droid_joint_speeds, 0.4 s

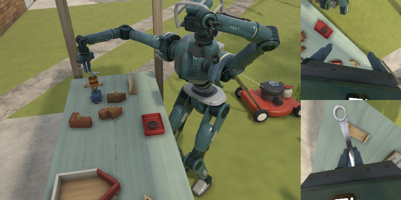R joints 117 69 -117 66 -80 91 76, 467 -558 142, 0 0 -100, -99 -16 0, 17. L joints -8 140 37 86 141 -109 26, 355 311 434, 0 0 -100, 0 100 0, 110. Torso joints 373. Base. Camera 1053 874 919, -50 -65 -57, -77 63 -4

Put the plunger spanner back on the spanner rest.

[-0.33, 0.21, 0.02, 0.13, -0.07, -0.34, -1.63, 1.00, 0.00, 0.00, 0.00, 0.00, 0.00, 0.00, 0.00, 0.00, 0.000, 0.000, 0.000, 0.000]
